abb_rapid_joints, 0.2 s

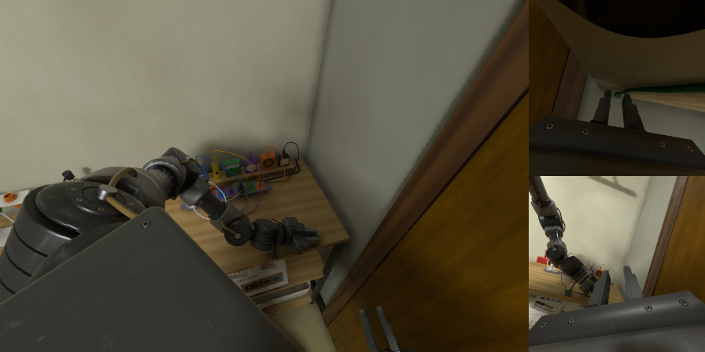R joints -8 25 -42 105 -6 32 -19, 360 -25 168, 50 78 38, 62 -63 48, 25. L joints 44 45 -108 98 31 -25 -120, 522 203 15, 75 -44 -50, 51 86 1, 21. Torso joints 812. Base. Head 43 46. Camera 108 55 729, 51 47 -72, 68 -74 0
T_ROB_R: MoveAbsJ [-8.1,25.0,-42.4,104.9,-5.9,32.2,-18.6], vmax, fine, tool0;
T_ROB_R: g_MoveTo 24.8;
T_ROB_L: MoveAbsJ [44.2,45.4,-108.1,97.7,31.1,-24.6,-119.7], vmax, fine, tool0;
T_ROB_L: g_MoveTo 20.9;
Set_torso [811.6];
Set_base [0.0,0.0,0.0];
Set_head [42.6,46.1];

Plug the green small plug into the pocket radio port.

T_ROB_L: MoveAbsJ [44.1,45.3,-108.1,97.5,31.1,-24.4,-119.7], vmax, fine, tool0;
T_ROB_L: g_MoveTo 17.9;
